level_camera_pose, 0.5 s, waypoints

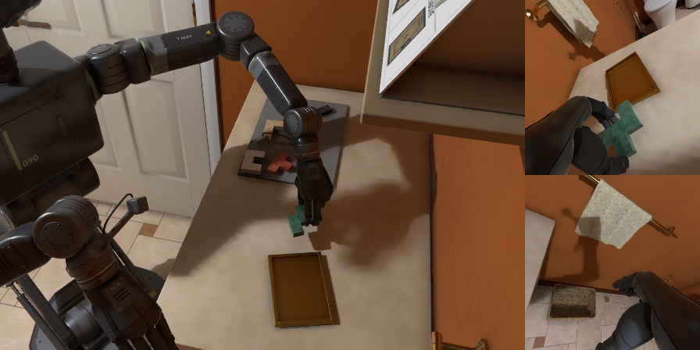R -178 713 382, 0 100 0, 75 0 -66, 96, tips 15 -12 123, 21 106 124, 4 106 125, -13 107 122, -28 104 102. L 107 907 816, 0 100 -3, -26 3 97, 49, tips 15 -14 125, 24 -78 125, 7 -78 125, -10 -42 56, -22 -42 51. Base. Camera 970, 0 69 72, 100 0 0
R455678345500600500575500434096t500500500i500500500m500500500r500500500l500500500 L527727454500600497474503597049t500500500i500500500m500500500r500500500l500500500 B500500500

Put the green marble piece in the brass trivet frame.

R455678346500600500575500434096 L522727422500600497487503599035t502469493i499516498m499516496l501501500
